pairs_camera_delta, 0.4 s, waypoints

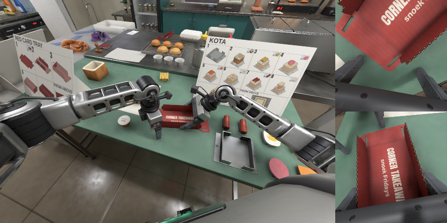R 72 29 566, -67 45 59, 7 -76 65, 101. L -63 64 539, 0 66 75, 44 67 -60, 110. Base. Head -15 49. Camera 463, 0 -65 -76

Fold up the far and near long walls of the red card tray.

R: position x=+0 y=+2 z=+3 rotation rx=+0.0 ry=+0.3 rz=-0.2 grip=-2 | L: position x=+10 y=+0 z=+1 rotation rx=-0.2 ry=+0.1 rz=+0.0 grip=+1 | base forward=+0 left=+0 turn_left=+0.0 | head pan=+0.1 tilt=+0.0
